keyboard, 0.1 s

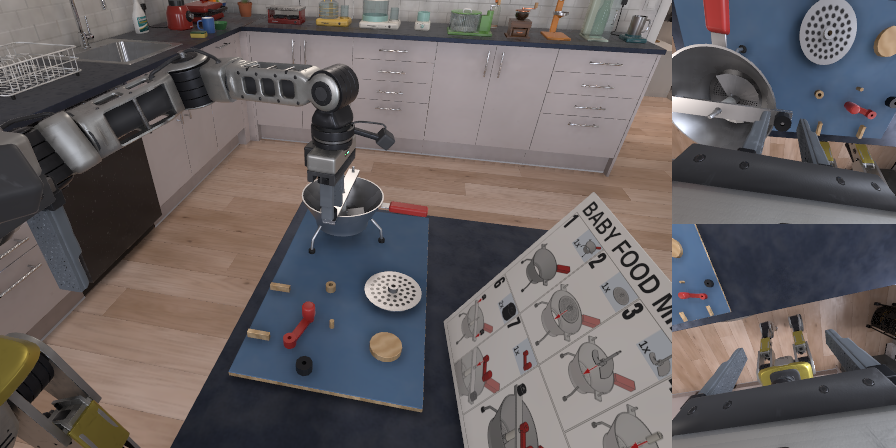R -213 216 181, 0 100 0, -18 0 -98, 110. L 0 391 626, 0 100 0, -33 0 -94, 38. Base. Camera 1438, 1 57 83, 100 -2 0

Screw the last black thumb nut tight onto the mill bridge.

L> a2 r4 s14 q6
